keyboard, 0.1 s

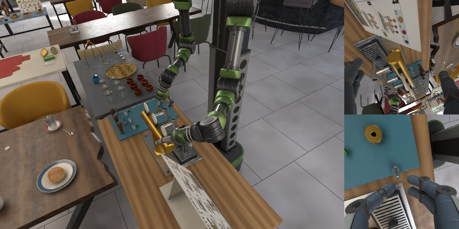R -110 908 1119, 15 99 5, 94 -16 30, 21, tips 0 -19 146, 12 18 147, -12 18 147. L -52 710 614, -37 84 40, -93 -35 -11, 126, tips 0 75 146, 12 -74 147, -12 -74 147. Base. Camera 1003, -5 66 75, 100 8 0

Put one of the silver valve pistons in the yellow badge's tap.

R> a1 f3
